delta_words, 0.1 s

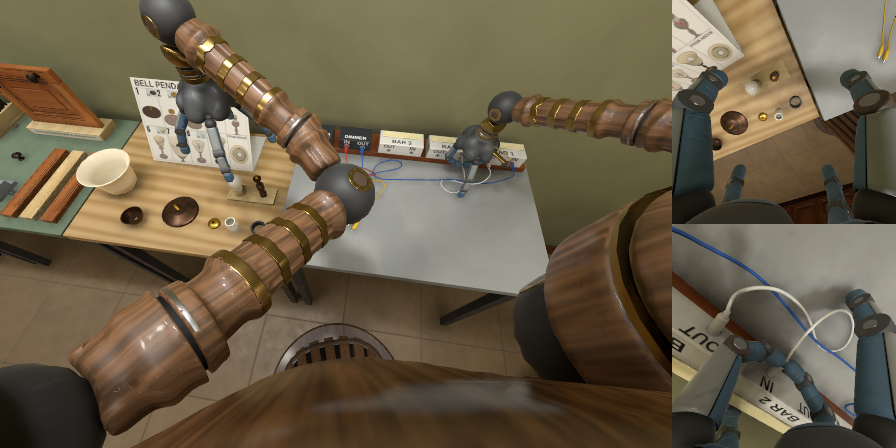R 454 759 653, 2 99 16, -99 0 14, 1, tips 0 -11 163, 116 0 177, 3 10 163, -120 0 175. L -278 512 517, 0 100 0, 98 0 18, 195, tips 0 110 179, 110 0 179, 0 -110 179, -110 0 179. Base. Camera 799, 0 88 48, 100 0 0

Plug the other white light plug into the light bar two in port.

R left 1 down 1 away 2 tipaway 0 close 1t500505497i500500500m497494496r505500502 L down 1 away 1 B500500500
